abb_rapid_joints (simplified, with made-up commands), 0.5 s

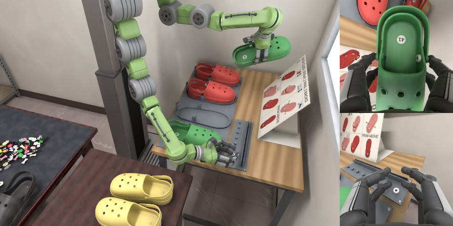R joints 38 4 8 53 105 -76 2, 565 -287 62, 83 49 -28, 51 -86 0, 22, tips 18 -19 146, 18 19 147, -18 19 146, -18 -19 146. L joints -11 15 67 22 31 -148 -5, 573 212 285, -8 47 -88, -37 80 46, 110, tips 19 74 143, 18 -52 151, -18 -43 148, -18 64 143. Torso joints 795. Base. Camera 571 -1011 898, -28 70 -66, 94 34 -3
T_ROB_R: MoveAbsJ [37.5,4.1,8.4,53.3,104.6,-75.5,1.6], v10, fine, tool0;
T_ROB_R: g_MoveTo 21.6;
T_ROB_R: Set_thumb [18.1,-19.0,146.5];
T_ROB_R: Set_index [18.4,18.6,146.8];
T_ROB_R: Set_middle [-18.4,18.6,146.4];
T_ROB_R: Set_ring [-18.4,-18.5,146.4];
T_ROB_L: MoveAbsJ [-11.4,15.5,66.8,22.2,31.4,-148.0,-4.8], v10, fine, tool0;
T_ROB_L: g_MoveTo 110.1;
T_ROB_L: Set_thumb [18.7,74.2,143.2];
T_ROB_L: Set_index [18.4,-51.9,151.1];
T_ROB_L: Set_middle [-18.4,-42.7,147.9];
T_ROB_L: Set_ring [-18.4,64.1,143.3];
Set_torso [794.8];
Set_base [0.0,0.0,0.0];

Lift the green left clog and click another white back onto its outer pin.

T_ROB_R: MoveAbsJ [37.4,3.1,10.1,52.6,104.2,-75.1,1.8], v20, fine, tool0;
T_ROB_R: g_MoveTo 21.4;
T_ROB_R: Set_thumb [18.1,-19.6,146.6];
T_ROB_R: Set_index [18.4,18.5,146.8];
T_ROB_R: Set_middle [-18.4,18.5,146.5];
T_ROB_R: Set_ring [-18.4,-18.4,146.5];
T_ROB_L: MoveAbsJ [-15.8,29.8,39.4,14.4,10.1,-148.7,3.8], v300, fine, tool0;
T_ROB_L: g_MoveTo 94.9;
T_ROB_L: Set_thumb [18.6,12.4,143.2];
T_ROB_L: Set_index [18.4,19.2,128.2];
T_ROB_L: Set_middle [-18.4,20.7,117.8];
T_ROB_L: Set_ring [-18.4,-16.6,120.3];
Set_base [-0.1,0.0,0.0];
